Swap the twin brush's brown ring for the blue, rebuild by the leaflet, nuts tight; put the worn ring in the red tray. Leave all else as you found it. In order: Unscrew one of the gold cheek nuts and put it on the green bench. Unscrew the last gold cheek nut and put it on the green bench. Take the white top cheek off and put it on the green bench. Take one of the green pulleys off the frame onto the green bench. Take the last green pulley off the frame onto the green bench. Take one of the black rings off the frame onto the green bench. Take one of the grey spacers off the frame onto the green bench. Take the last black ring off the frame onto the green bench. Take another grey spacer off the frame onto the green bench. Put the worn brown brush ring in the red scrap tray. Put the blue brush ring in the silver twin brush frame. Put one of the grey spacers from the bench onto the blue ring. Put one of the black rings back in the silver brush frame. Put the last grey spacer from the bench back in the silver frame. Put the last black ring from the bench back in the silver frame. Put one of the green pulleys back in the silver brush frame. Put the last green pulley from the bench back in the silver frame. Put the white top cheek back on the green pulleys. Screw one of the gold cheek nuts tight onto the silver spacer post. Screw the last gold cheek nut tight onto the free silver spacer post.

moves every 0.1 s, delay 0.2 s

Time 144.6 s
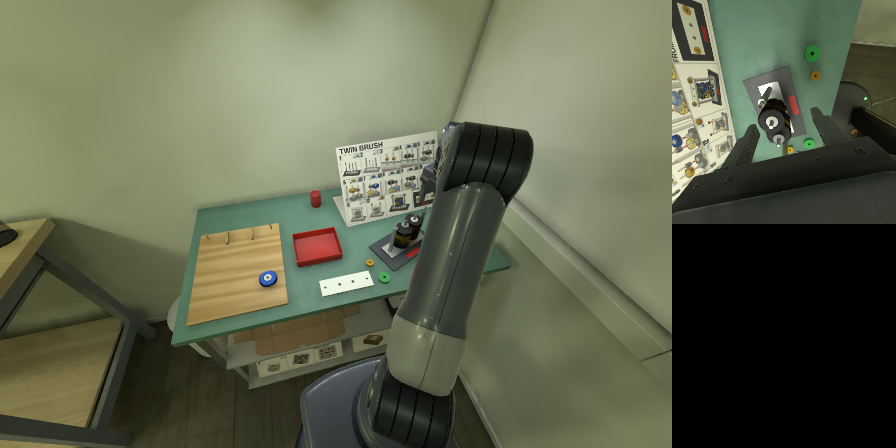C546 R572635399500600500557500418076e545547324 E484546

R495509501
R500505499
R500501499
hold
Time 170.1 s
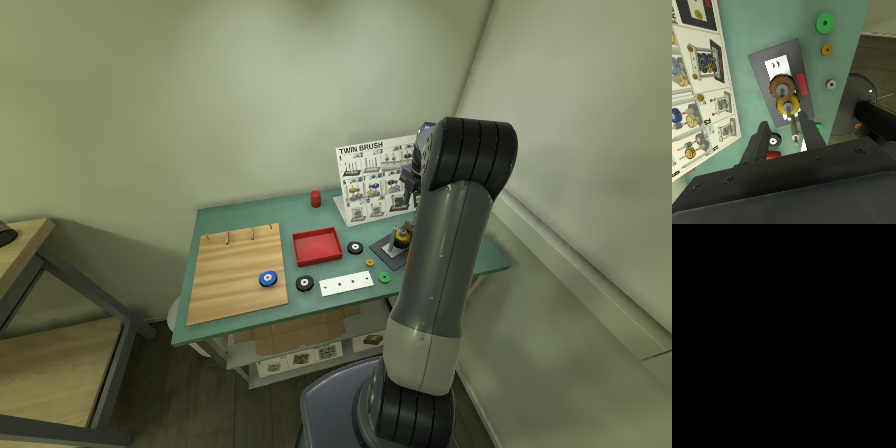C546 R564635399499600500557500418042e542546323 E484546

R504509501
R500505500
hold
hold
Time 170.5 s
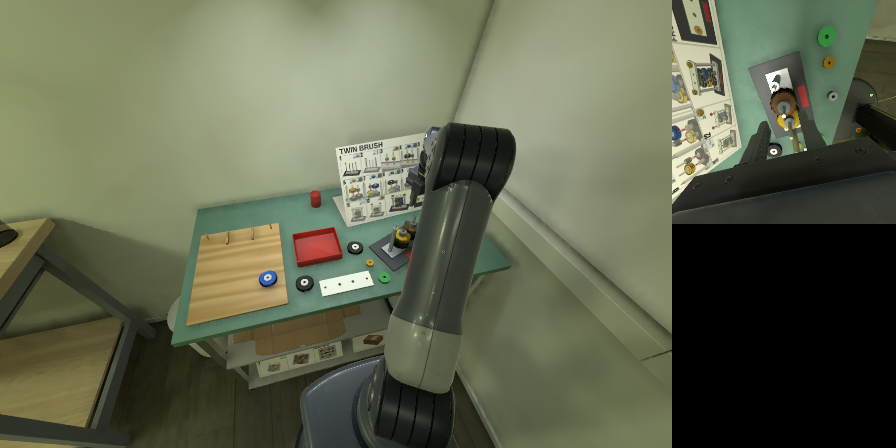C546 R567639400500600500557500418042e544549326 E484546

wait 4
R499499498
hold
hold
hold
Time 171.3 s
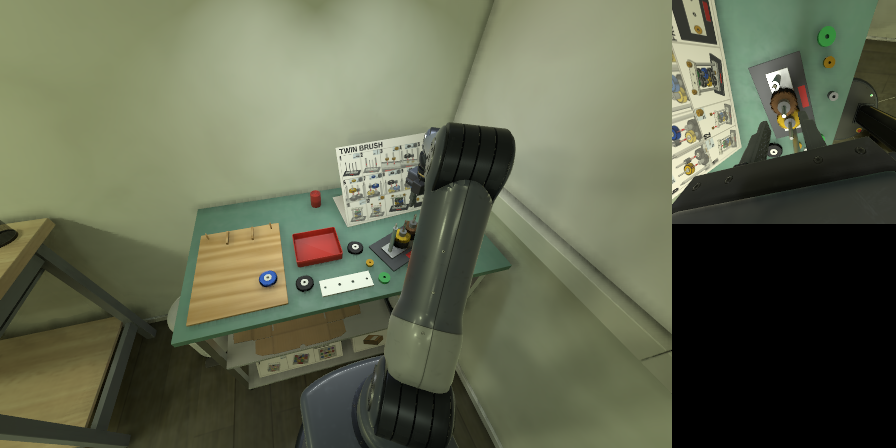C546 R567639400500600500557500418042e544548326 E484546

R500505499
R500512499
R500522499
R500528499
R500529499
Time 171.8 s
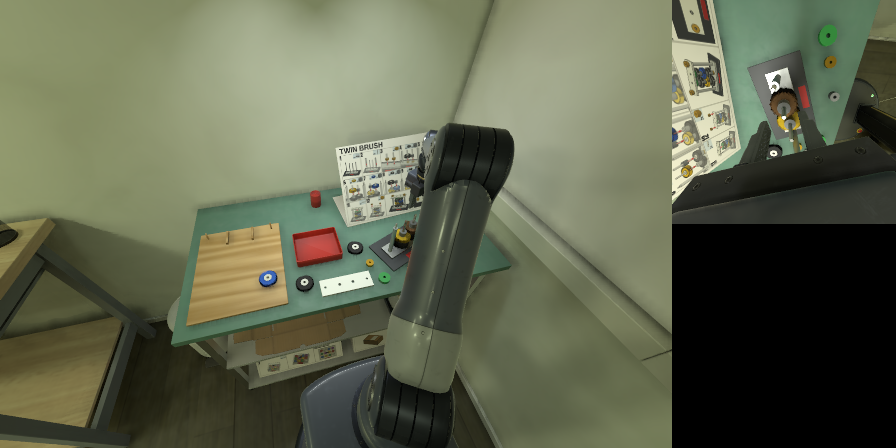C546 R567643400500600500557500418042e545550327 E484546

R500524499
R500518499
R500511499
hold
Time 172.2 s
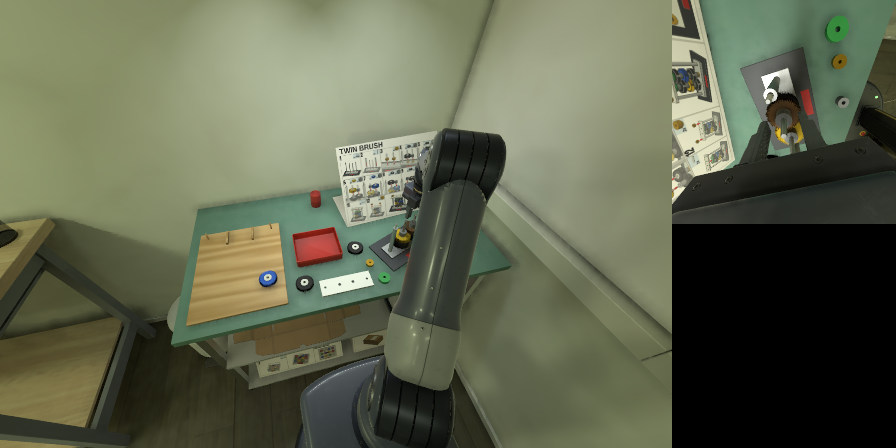C546 R567655400500600500557500418042e546554331 E484546

hold
R500499500500500500475
hold
hold
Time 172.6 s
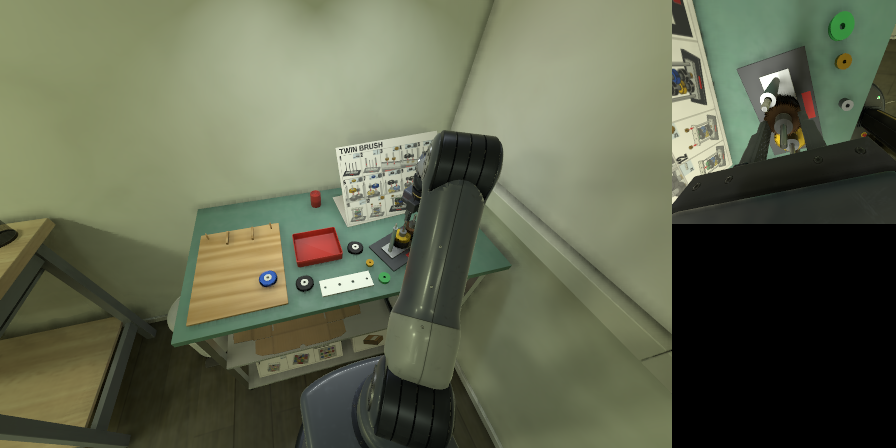C546 R567657400500600500557500418040e546554332 E484546

hold
hold
hold
R500499499501500500492
hold
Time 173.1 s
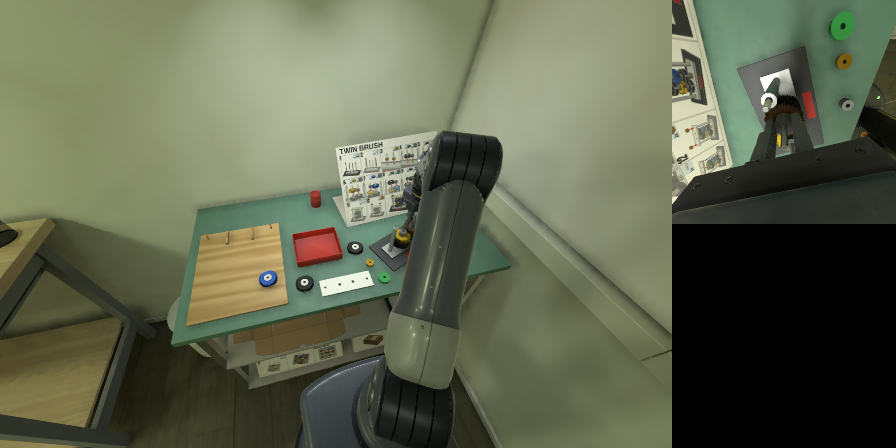C546 R567657400500600500557500418023e546554332 E484546

R500499499500500500500
hold
hold
hold
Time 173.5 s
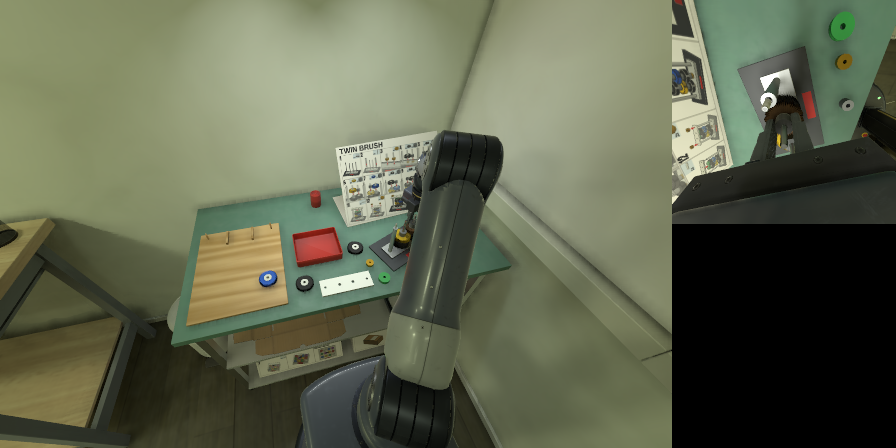C546 R567657400500600500557500418023e546554332 E484546

hold
R500494499
R500487499
R500479499
R500475499
R500474499
